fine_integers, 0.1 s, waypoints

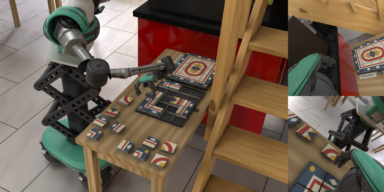R 433 -248 61, 0 -1 -100, -95 32 0, 62, tips 15 8 124, 24 85 125, 6 85 126, -10 41 58, -22 41 54. L 479 276 382, 0 0 -100, -100 0 0, 96, tips 15 12 123, 21 -106 124, 4 -106 125, -13 -107 122, -28 -104 102. Camera 624 -1619 1081, -12 79 -60, 99 15 1
43288,-24758,6065,18277,-25420,137,6220,1497,778,12439,2376,8487,12543,608,8509,12567,-1036,4127,5846,-2234,4136,5368,47884,27574,38185,22187,-22197,8,9600,1508,1203,12307,2107,-10567,12423,401,-10621,12530,-1250,-10690,12154,-2810,-10438,10221

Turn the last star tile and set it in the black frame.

36966,-29770,6065,18182,-25436,71,6302,1496,864,12439,2374,8559,12541,605,8551,12569,-1032,4061,6256,-2134,3936,5868,47892,27456,38164,22173,-22228,4,9600,1508,1203,12307,2107,-10567,12423,402,-10621,12530,-1250,-10690,12154,-2810,-10438,10222
